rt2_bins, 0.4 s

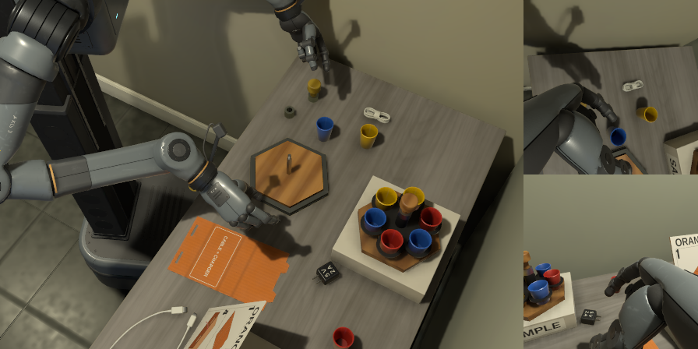R 448 -363 203, 59 21 -78, 48 -87 13, 37, tips 17 9 124, 27 81 125, 6 44 74, -13 41 66. L 541 36 199, 32 -81 -49, -31 -58 75, 37, tips 17 -9 124, 27 -81 125, 6 -44 75, -13 -40 67. Camera 517 -943 1307, -6 51 -86, 100 9 -2

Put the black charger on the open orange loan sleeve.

0 136 124 128 131 144 125 147 128 121 128 129 135 129 128 128 129 128 128 129 194 115 124 138 143 142 168 128 128 128 128 128 127 128 129 128 128 128 129
